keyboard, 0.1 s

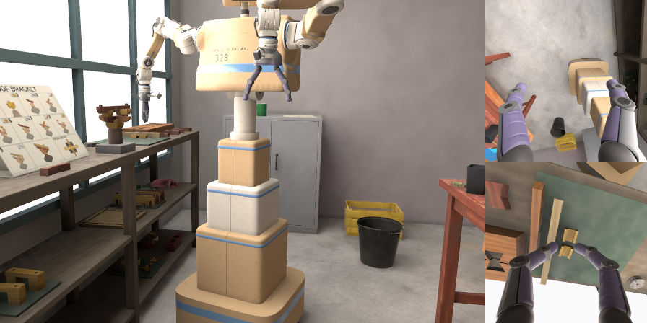R -516 147 2171, 0 100 -1, 3 -1 -100, 26, tips 0 -21 146, 0 21 146. L 77 12 1306, 0 100 0, -90 0 44, 126, tips 0 75 146, 0 -74 147. Base. Camera 1078, 0 17 99, 100 -1 0

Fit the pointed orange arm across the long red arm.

R> d1 f10 w21 e3
